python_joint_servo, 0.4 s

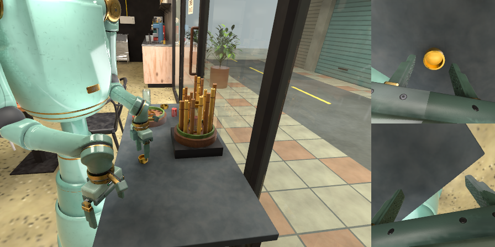R joints 3 3 -8 87 37 -107 42, 350 -217 57, 0 0 -100, 0 -100 0, 110. L joints -5 -2 -27 93 29 -107 121, 277 87 56, 0 1 -100, 87 -49 0, 62. Torso joints 496. Base. Camera 721 -545 567, -33 84 -44, 93 38 3
right.servo_j([0.050, 0.056, -0.144, 1.523, 0.649, -1.860, 0.732])
right.gripper.move(0.110)
left.servo_j([-0.083, -0.039, -0.467, 1.617, 0.502, -1.863, 2.115])
left.gripper.move(0.062)
torso.move(0.496)
base.move(0.000, 0.000, 0.000)

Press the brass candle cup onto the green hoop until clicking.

right.servo_j([0.050, 0.057, -0.144, 1.522, 0.649, -1.858, 0.731])
left.servo_j([-0.074, -0.031, -0.479, 1.605, 0.512, -1.851, 2.120])
